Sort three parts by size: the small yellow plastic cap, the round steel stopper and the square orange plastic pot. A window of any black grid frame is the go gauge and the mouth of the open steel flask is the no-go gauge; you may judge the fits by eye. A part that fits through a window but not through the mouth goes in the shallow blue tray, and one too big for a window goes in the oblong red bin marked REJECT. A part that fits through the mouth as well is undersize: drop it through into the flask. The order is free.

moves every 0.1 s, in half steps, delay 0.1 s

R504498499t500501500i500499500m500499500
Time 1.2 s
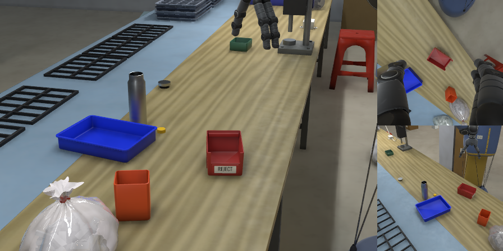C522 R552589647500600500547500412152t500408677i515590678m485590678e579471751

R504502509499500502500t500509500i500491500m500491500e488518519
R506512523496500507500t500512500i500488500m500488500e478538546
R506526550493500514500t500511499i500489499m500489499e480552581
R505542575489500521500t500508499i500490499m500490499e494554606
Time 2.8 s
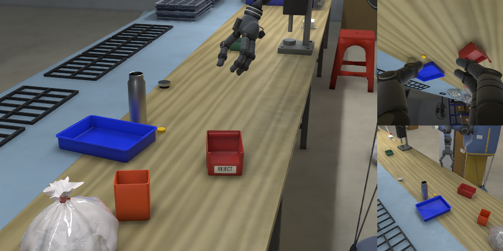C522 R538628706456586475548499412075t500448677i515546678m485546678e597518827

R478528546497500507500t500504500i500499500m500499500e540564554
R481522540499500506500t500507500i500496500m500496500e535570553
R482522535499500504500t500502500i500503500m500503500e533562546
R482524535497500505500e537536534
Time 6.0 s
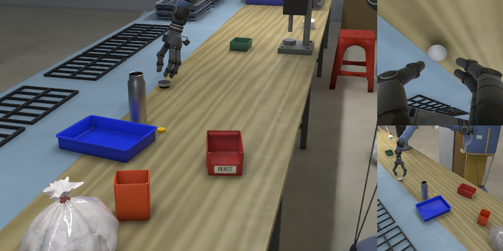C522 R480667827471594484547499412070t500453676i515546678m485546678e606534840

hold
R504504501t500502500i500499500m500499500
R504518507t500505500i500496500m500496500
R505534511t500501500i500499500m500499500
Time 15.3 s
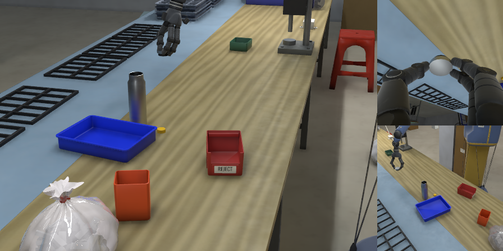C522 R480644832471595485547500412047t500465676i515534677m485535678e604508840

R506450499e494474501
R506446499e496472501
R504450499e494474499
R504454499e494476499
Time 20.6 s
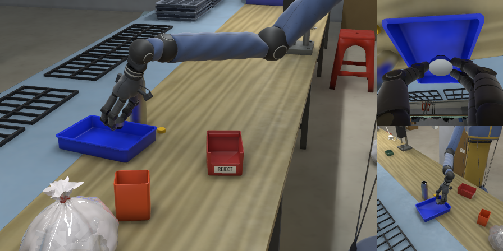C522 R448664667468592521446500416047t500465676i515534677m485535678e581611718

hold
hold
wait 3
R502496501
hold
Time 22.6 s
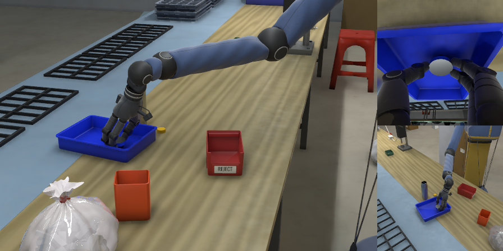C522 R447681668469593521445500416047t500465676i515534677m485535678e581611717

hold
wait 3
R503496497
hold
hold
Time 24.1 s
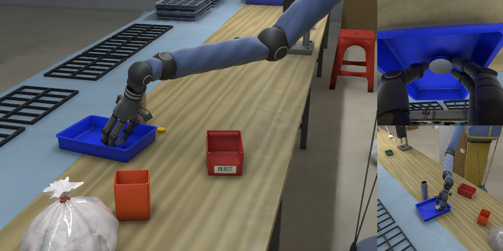C522 R447681667469593521445500416053t500462676i515537678m485538678e581611717

R504486499
R504472501i500502500
R509452502500498498500
R517436502500492498500
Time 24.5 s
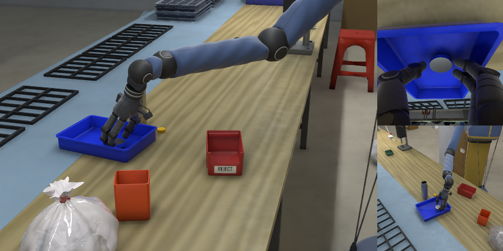C522 R448678667469593521445500416063t500457676i515542678m485542678e581612718

R539432501501482496500t500505500i500495500m500495500
R565436507500474492500
R582446516502468489500t500505500m500495500
R588454524502466489500t500505500i500496500m500495500
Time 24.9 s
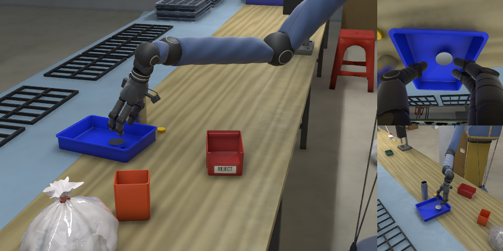C522 R457664669470594515458501409055t500461676i515538678m485538678e591621718

R585462531502464489500t500501500i500500501m500499500
R581470536502464489500t500504500i500497500m500497500
R574482544502464489500t500502500i500497500
R566492554501466487500t500505499i500496499m500496499
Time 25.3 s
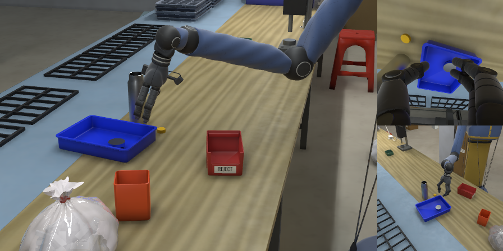C522 R474657675473596507484502401048t500464676i515536678m485535678e608631710

R554506563503466487500t500500501i500498500m500499500
R538520567503466487500t500499500
R524532566503464487500
R509540564503464487500
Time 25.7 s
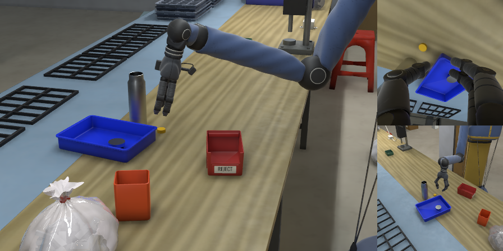C522 R484659687479598501507502400045t500466677i515534678m485534678e615634702

R499544556503466487500
R493544549502468489500
R492536537502474491500
R494526526503482493500
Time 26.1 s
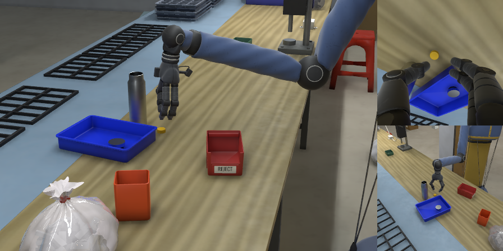C522 R484669699488599497532501405046t500465676i515533678m485534678e612632699

R497512513501488496500
R501502506
hold
hold
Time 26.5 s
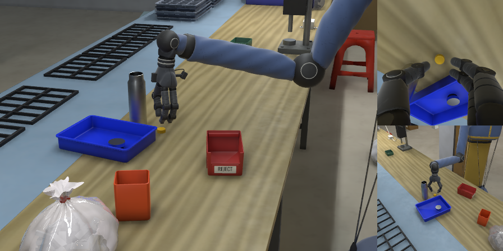C522 R483673703492600496541499409046t500465676i515533678m485534678e609630700

hold
hold
hold
R500498500
hold
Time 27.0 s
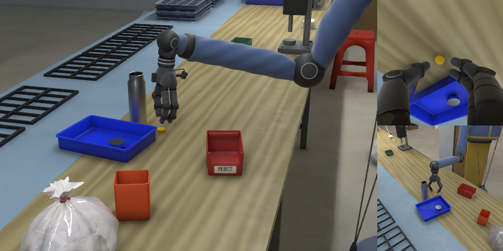C522 R483673703492600496541500409046t500465676i515533678m485534678e609630700

hold
hold
R502510500t500501500i500499500m500498500
R500524500t500504499i500496499m500496499
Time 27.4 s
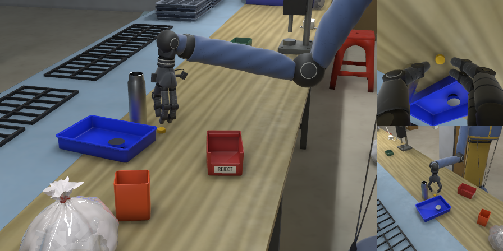C522 R483674703492600496541500409046t500465676i515533678m485533678e609631701

R498534500t500501500i500499500m500499500
R498536499
R500536500
R502526500i500501500m500501500
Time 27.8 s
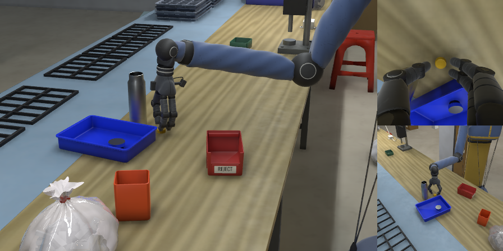C522 R482682704492600496541500409043t500466676i515532678m485532678e609632708

R504514499
hold
Rt500507500i500493501m500492500
Rt500511500i500490501m500488500
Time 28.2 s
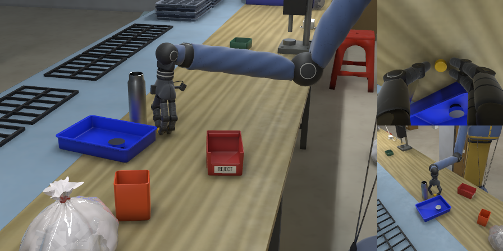C522 R482684704493600496541499409041t500468676i515531677m485531678e609632708

Rt500511500i500490501m500488500
Rt500504500i500488500m500495500
Rt500499500i500495500m500501500
Ri500495500m500501500
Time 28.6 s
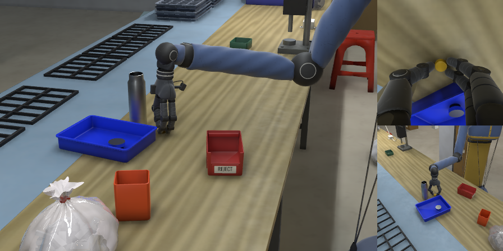C522 R482684703493600496541499409025t500475676i515523678m485523678e609632708

Ri500495500
hold
hold
Rt500502500i500499500m500497500
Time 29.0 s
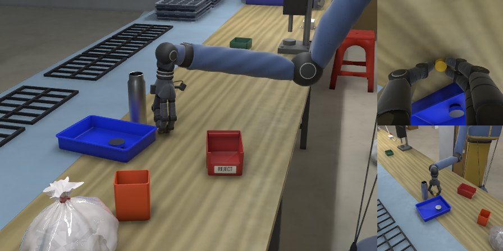C522 R482684703493600496541499409025t500475676i515522678m485523678e609632708

Rt500505499i500497499m500495499
Rt500508498i500495499m500493498
hold
Ri500494499m500494498
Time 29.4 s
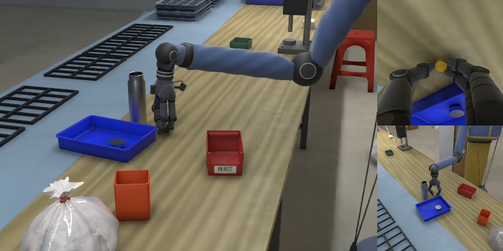C522 R482684703493600496541499409022t500477676i515521677m485522678e609632708

Rt500506498m500493498
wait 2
R504484501501502504500
R506464501500504508500
R515432503498508517500
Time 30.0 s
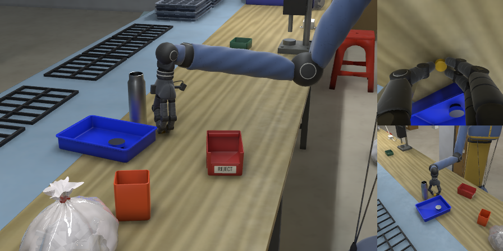C522 R483683704492600496540499408021t500477676i515520677m485521678e610632708

R524408507496512526500
R527392512494514528500
R525388519494514526500
R514388523495514522500
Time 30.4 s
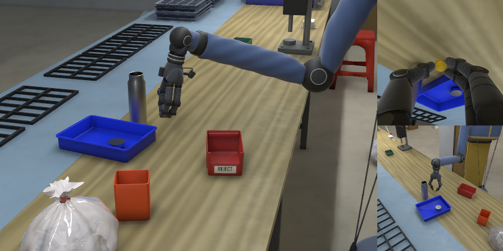C522 R486663706473596494532503405021t500477676i515520678m485521678e621637700

R503390528496514519500
R485390532497514513500
R469394534498512509500
R450400532499510504500
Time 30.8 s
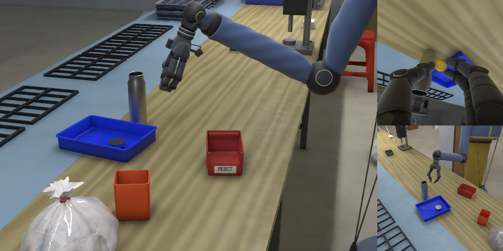C522 R484640712461592494522503402021t500477676i515520678m485521678e616633693

R438412533500508500500
R424426528499506496500
R420444519497504495500
R434468507499504494500
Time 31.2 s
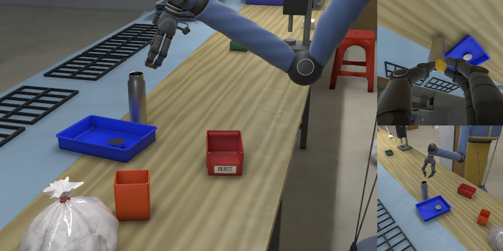C522 R472626717461592495517502402021t500477676i515520678m485521678e602625695

R454488498499502496500
R479496497500500498500
hold
hold
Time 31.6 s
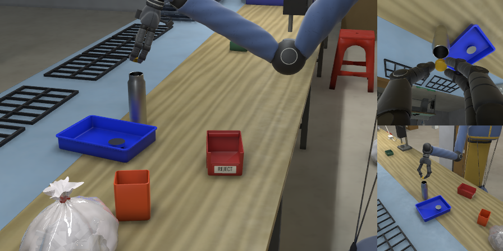C522 R461622719465594494516500401021t500477676i515520678m485521678e591618699

hold
hold
hold
R504510499
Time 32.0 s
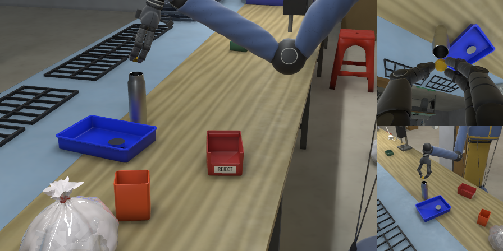C522 R461622718465593494516500401021t500477676i515520678m485521678e592618699

R506522501
R509530502
R507532503
R504528501
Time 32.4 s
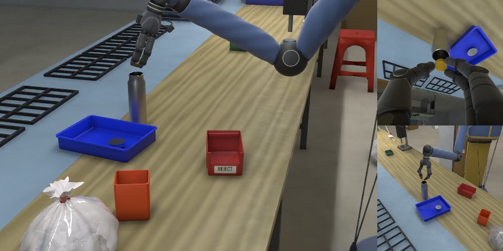C522 R462629719465593494516500401021t500477676i515520678m485521678e595621702

R502520500
R502510500
hold
R504496499
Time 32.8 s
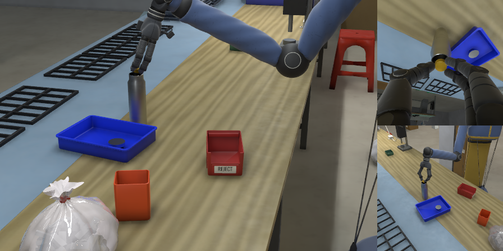C522 R462632719465593494516500401021t500477676i515520678m485521678e596622704

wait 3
Rt500503499i500497499m500497499
Rt500501500i500499500m500499500
Rt500499500i500502500m500502500
Rt500498500i500503500m500503500
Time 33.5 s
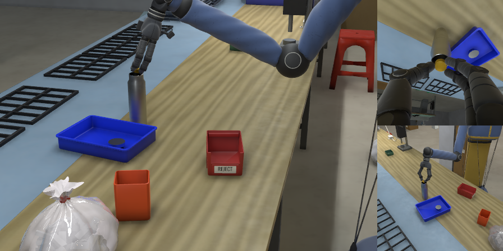C522 R462632719465593494516500401022t500476676i515520678m485521678e596622704

Rt500496500i500504500m500504500
hold
Rt500498500i500503500m500503500
hold
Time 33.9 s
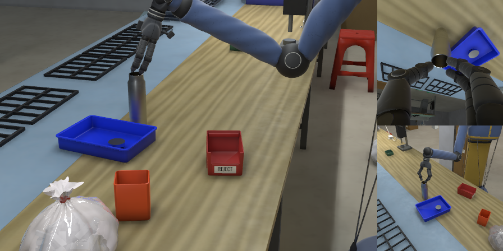C522 R462632719465593494516500401030t500472677i515525678m485526678e596622704

Ri500502500
hold
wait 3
R504494499
hold
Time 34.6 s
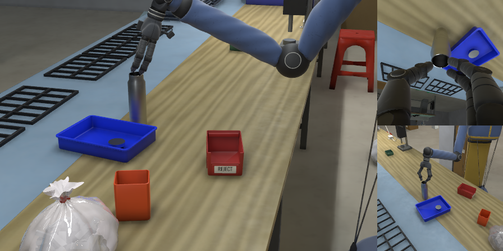C522 R462632719465593494516500401032t500472677i515527678m485527678e596622704

hold
hold
R503480497
R504466489500496502500t500496500i500504500m500504500
